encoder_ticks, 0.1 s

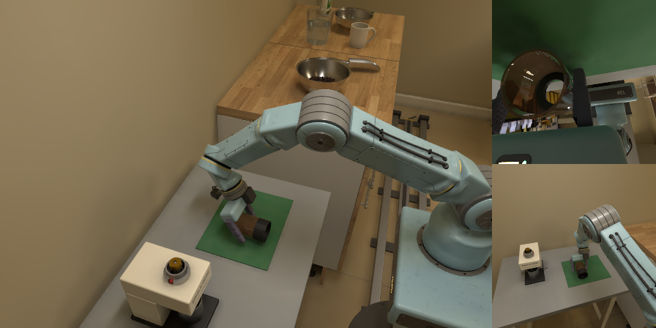R joints -18 59 -21 81 -5 89 147, 565 70 33, -50 3 -86, -5 -100 -1, 72. Torso joints 513. Base. Camera 340 717 813, 27 -71 -65, -94 -35 0
1842,2716,1811,2974,1992,3058,3719,72,513,0,0,2048

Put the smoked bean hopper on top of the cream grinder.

1842,2714,1811,2976,1994,3053,3720,72,513,0,0,2048
